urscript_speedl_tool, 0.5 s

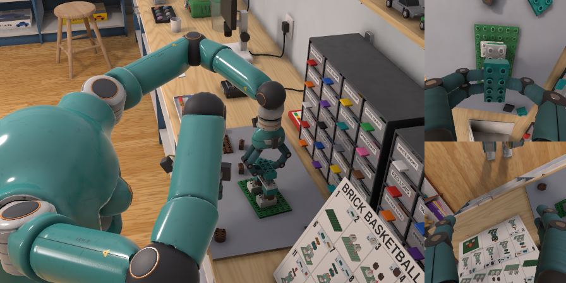R -16 678 729, 0 100 1, 18 -1 98, 126, tips 0 -75 146, 12 74 147, -12 74 147. L 140 857 1102, 0 100 -1, 94 1 34, 26, tips 0 22 129, 12 -21 130, -12 -21 130. Base. Camera 955, 0 57 82, 100 1 0

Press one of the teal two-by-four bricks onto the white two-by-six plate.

speedl(in_tool([0.000, 0.000, 0.000, 0.00, 0.00, 0.00]), a=5) # right
rq_move(0) # right
set_thumb([0.000, 0.000, 0.000]) # right
set_index([0.000, 0.000, 0.000]) # right
set_middle([0.000, 0.000, 0.000]) # right
speedl(in_tool([0.002, -0.001, 0.012, -0.03, 0.00, 0.02]), a=5) # left
rq_move(233) # left
set_thumb([0.000, 0.000, 0.000]) # left
set_index([0.000, 0.000, 0.000]) # left
set_middle([0.000, 0.000, 0.000]) # left
set_base([0.000, 0.000, 0.000])
